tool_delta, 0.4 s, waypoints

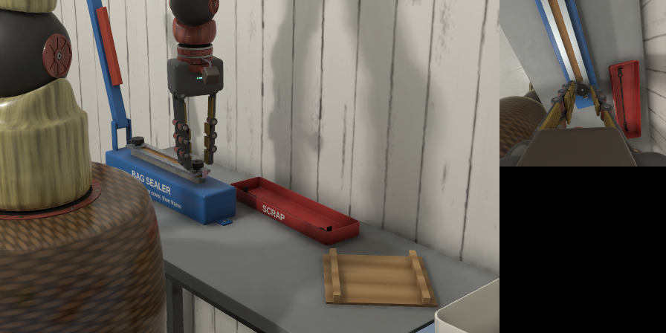R -96 465 1404, 0 100 0, 90 0 43, 34. Camera 576, 0 33 94, 100 0 0

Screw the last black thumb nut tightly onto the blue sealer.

R500500500500500400500
